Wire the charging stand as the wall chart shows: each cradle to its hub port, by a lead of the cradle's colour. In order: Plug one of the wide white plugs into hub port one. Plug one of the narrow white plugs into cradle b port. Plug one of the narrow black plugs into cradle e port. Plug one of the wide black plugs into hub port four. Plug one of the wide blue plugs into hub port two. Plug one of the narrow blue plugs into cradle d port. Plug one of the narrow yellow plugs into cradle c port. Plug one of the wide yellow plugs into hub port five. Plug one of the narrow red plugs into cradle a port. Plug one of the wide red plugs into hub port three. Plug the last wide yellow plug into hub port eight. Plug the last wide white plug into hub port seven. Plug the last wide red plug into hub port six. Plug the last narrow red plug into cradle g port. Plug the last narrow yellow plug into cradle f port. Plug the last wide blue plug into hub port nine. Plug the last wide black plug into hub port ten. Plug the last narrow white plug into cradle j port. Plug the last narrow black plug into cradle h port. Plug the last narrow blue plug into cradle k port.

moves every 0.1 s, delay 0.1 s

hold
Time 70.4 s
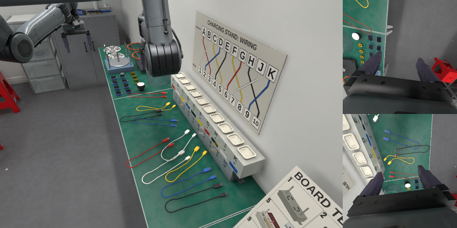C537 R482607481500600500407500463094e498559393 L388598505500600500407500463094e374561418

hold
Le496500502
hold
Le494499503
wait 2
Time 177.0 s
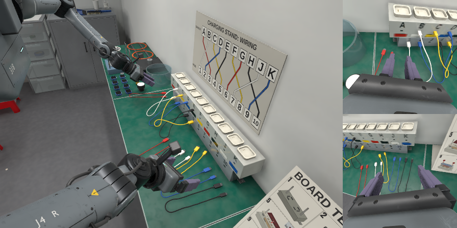C537 R515629349557564551566500425094e450546251 L476648513576564511514500401030e372550523

L496526516500501500500
L497515509
hold
hold
hold
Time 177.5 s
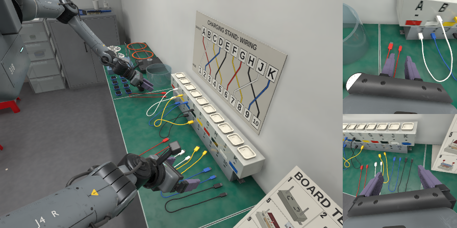C537 R515629349557564551566500425094e450546251 L474660520576564509512500401030e375555522

L512506501500502500491
L525512502500503500500
L533515502500504500500
L532517502500504500500
L525517502500503500500
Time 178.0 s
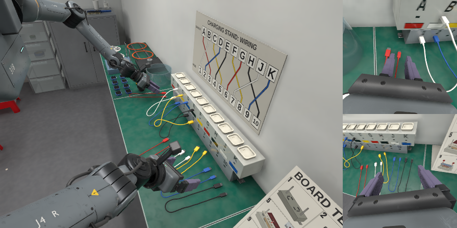C537 R515629349557564551566500425094e450546251 L485665521576564505507500400029e383560519

L516517501
L508514500
L502511500500500500500
L500506501
hold
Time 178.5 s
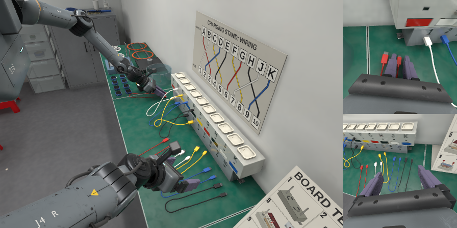C537 R515629349557564551566500425094e450546251 L491673521576564503505500400021e392568514

hold
L499500500
L499500501
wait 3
L500500500500500500479
hold
hold
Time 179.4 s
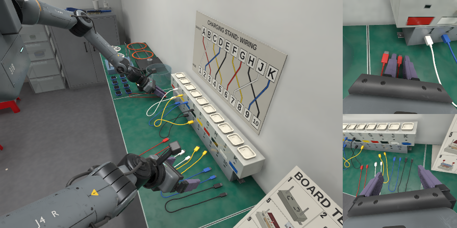C537 R515629349557564551566500425094e450546251 L491673521576564504505500400021e392568513

hold
hold
hold
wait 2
L500488499
L501476498500498500500
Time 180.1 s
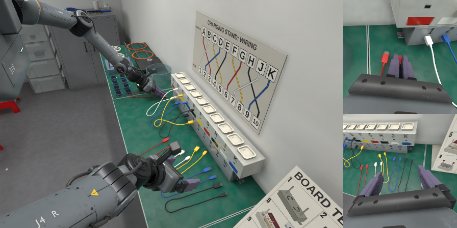C537 R515629349557564551566500425094e450546251 L491673521576564503505500400011e392568513

L504469495500493500500e494477511
L506466490500489500500
L508464487500486500500
L509465487500485500500
L508470489500487500500
